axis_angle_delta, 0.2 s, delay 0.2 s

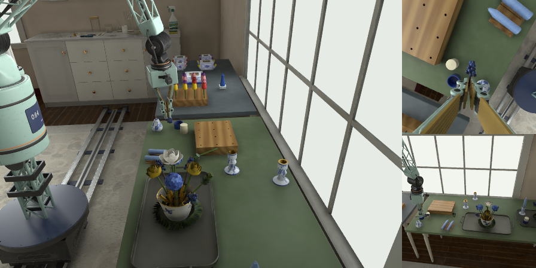R 744 8 96, 2 11 -99, -96 -28 -5, 4. Base. Camera 849 -1296 689, 4 88 -48, 100 -6 -3

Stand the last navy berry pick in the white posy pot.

position: 0.6 -9.2 4.2; rotation: 0.96 -0.23 -0.14 8.8; gripper: 0.0
base: 0.0 0.0 0.0
